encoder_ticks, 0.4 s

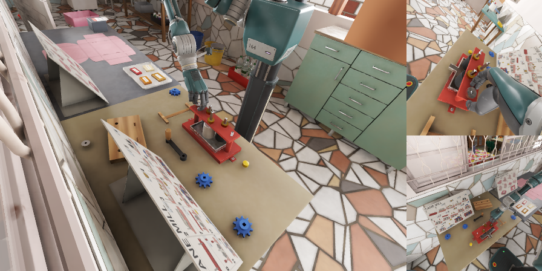R joints 122 40 -145 125 100 -13 -9, 408 -44 119, 1 0 -100, 26 97 0, 36, tips 14 21 124, 24 72 126, 6 72 125, -10 40 66, -22 39 59. Torso joints 710. Base. Camera 913 372 592, -58 -41 -71, -67 74 11
3436,2503,402,3469,3190,1895,1941,36,14,21,124,24,72,126,6,72,125,-10,40,66,-22,39,59,710,0,0,2048

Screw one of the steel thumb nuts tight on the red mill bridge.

3284,2587,603,3409,3350,1694,1608,36,15,21,124,24,72,126,6,71,125,-10,40,66,-21,39,59,710,0,0,2048
